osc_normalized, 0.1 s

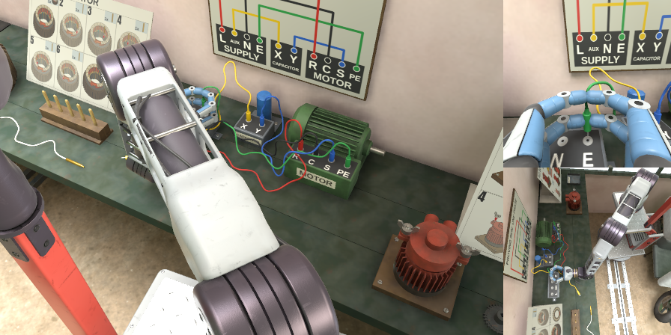R 828 403 118, 99 -10 0, -10 -99 0, 0, tips 19 -6 131, 18 6 130, -18 10 129, -18 -11 129. Base. Camera -11 -83 965, 59 26 -76, 37 -93 -2

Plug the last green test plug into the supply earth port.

[0.000, 0.000, -0.009, 0.000, 0.000, 0.000, 0.99, 0.000, 0.000, 0.000, 0.000, 0.000, 0.000, 0.000, 0.000, 0.000, 0.000, 0.000, 0.000, 0.000, 0.000, 0.000]
